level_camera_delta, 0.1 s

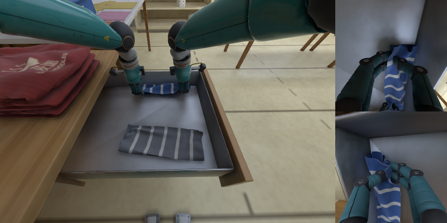R 73 347 406, 15 97 21, 3 20 -98, 0, tips 0 -9 143, 12 4 147, -12 3 146. L -127 348 394, 0 98 20, -2 -20 98, 0, tips 0 10 145, 12 -4 147, -12 -4 146. Base. Head 0 52. Camera 1038, 0 79 62, 100 0 0

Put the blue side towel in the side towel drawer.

R500502496498500500500t500523487i500478488m500480488 L501503497498500500500t500472483i500523487m500520489 B500500500 E500500
